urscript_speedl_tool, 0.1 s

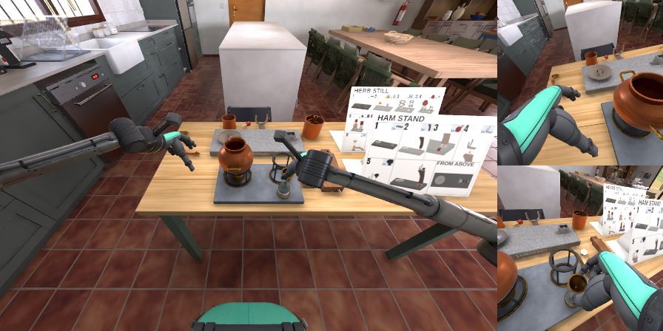R 135 412 372, -31 90 30, 69 0 72, 23, tips 15 19 124, 15 69 125, 6 45 63, -10 42 56, -22 41 51. L -200 390 430, 41 91 9, 22 -1 -98, 96, tips 15 12 123, 24 -106 124, 6 -106 125, -10 -40 66, -21 -39 59. Base. Head 0 38. Camera 1291, 0 71 70, 100 0 0

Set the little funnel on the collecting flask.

speedl(in_tool([-0.010, -0.006, 0.024, 0.03, -0.03, 0.01]), a=5) # right
rq_move(235) # right
set_thumb([0.000, 0.000, 0.000]) # right
set_index([0.000, 0.000, 0.000]) # right
set_middle([0.000, 0.000, 0.000]) # right
set_ring([0.000, 0.000, 0.000]) # right
set_little([0.000, 0.000, 0.000]) # right
speedl(in_tool([0.000, 0.000, 0.000, 0.00, 0.00, 0.00]), a=5) # left
rq_move(0) # left
set_thumb([0.000, 0.000, 0.000]) # left
set_index([0.000, 0.000, 0.000]) # left
set_middle([0.000, 0.000, 0.000]) # left
set_ring([0.000, 0.000, 0.000]) # left
set_little([0.000, 0.000, 0.000]) # left
set_base([0.000, 0.000, 0.00])
set_head([0.00, 0.00])
